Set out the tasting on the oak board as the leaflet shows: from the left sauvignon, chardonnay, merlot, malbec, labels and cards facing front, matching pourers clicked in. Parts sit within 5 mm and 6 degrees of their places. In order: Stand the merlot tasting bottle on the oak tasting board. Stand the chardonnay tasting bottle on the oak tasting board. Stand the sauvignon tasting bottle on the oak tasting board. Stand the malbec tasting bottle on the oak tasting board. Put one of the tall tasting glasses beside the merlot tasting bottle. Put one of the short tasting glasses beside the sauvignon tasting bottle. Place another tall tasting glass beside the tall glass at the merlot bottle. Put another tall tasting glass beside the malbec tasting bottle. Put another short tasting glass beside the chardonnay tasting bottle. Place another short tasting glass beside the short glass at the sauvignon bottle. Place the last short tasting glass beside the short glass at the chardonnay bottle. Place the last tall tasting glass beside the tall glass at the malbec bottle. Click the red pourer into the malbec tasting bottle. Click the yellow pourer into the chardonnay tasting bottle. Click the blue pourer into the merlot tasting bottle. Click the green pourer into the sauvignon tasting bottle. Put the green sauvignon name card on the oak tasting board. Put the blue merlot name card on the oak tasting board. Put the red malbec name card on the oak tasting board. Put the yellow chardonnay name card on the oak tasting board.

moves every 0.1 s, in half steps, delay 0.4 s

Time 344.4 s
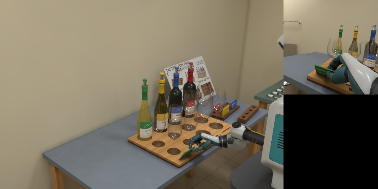C523 R566728621425564484439443555001t517543623i522560624m504558623r490540566l478539559e662688556

R487494509483502474500
R483494508481502470500
R481496508481502468500
R481498508481502468500
R483500508481502472500
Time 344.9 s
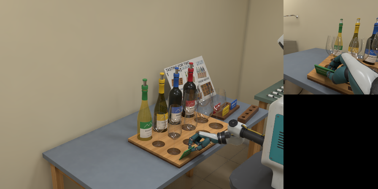C523 R565728622433570477433456560001t517543623i522559624m504559623r490540566l478539559e660688556

R485500508482502478500
R491500505489500487500
R496498500497500494500
hold
hold
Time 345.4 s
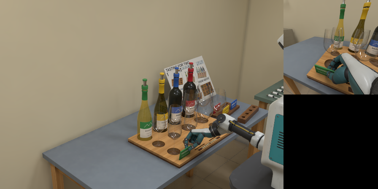C523 R561728624452580464427486567001t517543623i522559624m504559623r490540566l478539559e648687559

R500496498
hold
hold
hold
hold
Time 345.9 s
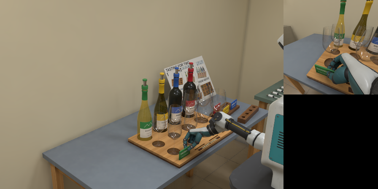C523 R561729625455581462426491567001t517543623i522560624m504558623r490540566l478539559e644686560

R502496498
hold
hold
hold
Rt500503499i500498499m500499499
Rt501500500i500499500m500499500
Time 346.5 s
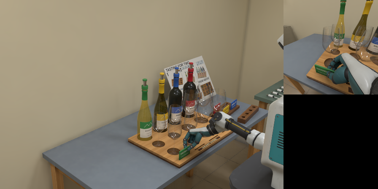C523 R561729625455581462426491567001t517543623i522560624m504558623r490540566l478539559e644686560

Rt500498500i500502500m500502500
R500496498t500496500i500504500m500504500
R500492498502500502500t499485500i500512500m500512501
R502484498505500507500t499484501i501511501m501511502
R504476496511500513500t499487501i501505501m502506502
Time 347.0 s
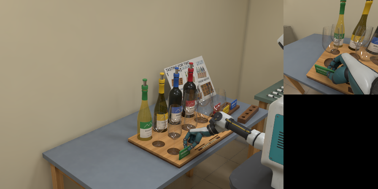C523 R561729625455581462426491567002t517542623i522560624m504559623r490540566l478539559e644686561

R508470497516500518500t499493501i501500501
R509468495520500520500m502500501
R513468495518500520500i501500500
R521460496513500513500
R532448499506498505500
